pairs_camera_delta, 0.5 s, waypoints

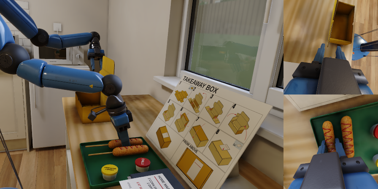R -63 176 841, 18 92 34, 34 27 -90, 31. L -259 -150 1334, 17 91 -38, -92 1 -39, 39. Base. Camera 417, 7 -96 -26

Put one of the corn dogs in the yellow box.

R: position x=+4 y=-48 z=-13 grip=-4 | L: position x=+0 y=+0 z=+0 | base forward=+0 left=+0 turn_left=+0.0
